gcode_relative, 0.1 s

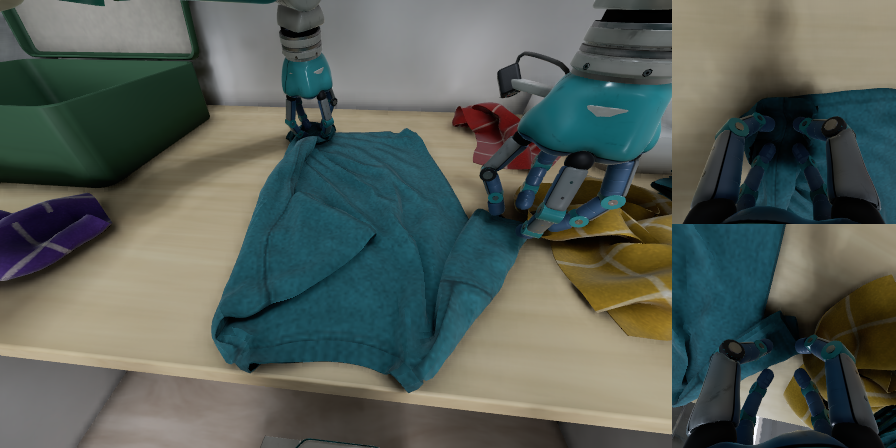R 375 -177 839, 0 -2 -100, -41 -91 1, 38, tips 0 -25 123, 25 0 124, 0 26 123, -26 0 123. L 625 91 827, 23 -4 -97, 69 -70 19, 32, tips 0 22 123, 22 0 123, 0 -23 123, -23 0 123. Base. Head 5 42. Camera 161 7 1001, 74 7 -67, 9 -100 0

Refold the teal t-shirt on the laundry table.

T1 G91 G1 X-0.1 Y-0.6 Z-1.5 A0.6 B-0.1 C0.9 S37.5
T2 G91 G1 X0.8 Y-0.2 Z-1.2 A0.0 B0.0 C0.0 S32.3
